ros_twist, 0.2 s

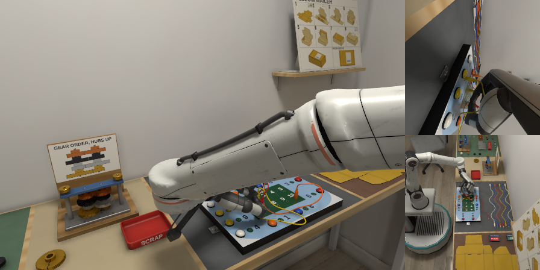R 497 -73 49, -34 -78 -52, 91 -42 3, 0, tips 25 53 155, 26 76 157, 9 63 93, -15 60 84, -31 58 76. Base. Camera 91 312 419, 84 -45 -31, -48 -88 -3

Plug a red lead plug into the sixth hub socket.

twist: {linear: {x: -0.002, y: 0.003, z: -0.020}, angular: {x: 0.00, y: 0.00, z: 0.00}}
gripper: {position: 0.000}
thumb: {thumb_x: 0.000, thumb_y: 0.000, thumb_z: 0.000}
index: {index_x: 0.000, index_y: 0.000, index_z: 0.000}
middle: {middle_x: 0.000, middle_y: 0.000, middle_z: 0.000}
ring: {ring_x: 0.000, ring_y: 0.000, ring_z: 0.000}
little: {little_x: 0.000, little_y: 0.000, little_z: 0.000}
cmd_vel: {linear: {x: 0.000, y: 0.000}, angular: {z: 0.00}}
